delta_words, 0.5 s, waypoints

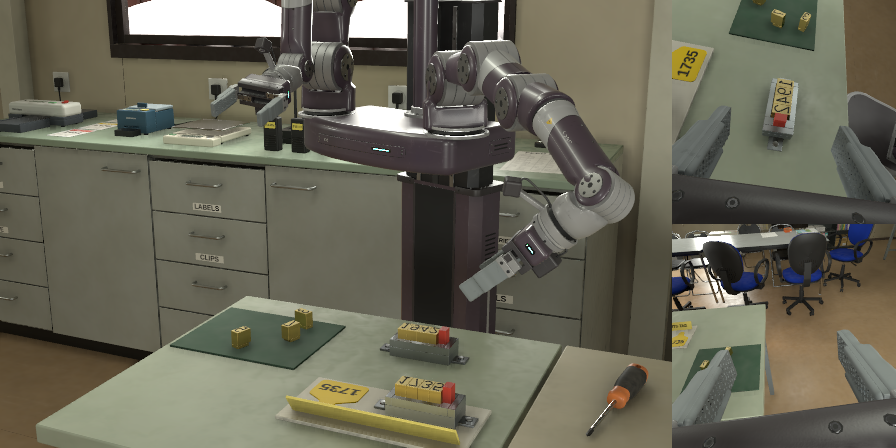R -191 252 1741, -46 29 -84, -89 -13 44, 94. L 212 442 1290, -69 65 32, 42 1 91, 94. Base. Camera 578, 0 26 96, 100 1 0

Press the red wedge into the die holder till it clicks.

R right 0 tipaway 0 L right 9 up 8 near 4 tipaway 0 B500500500
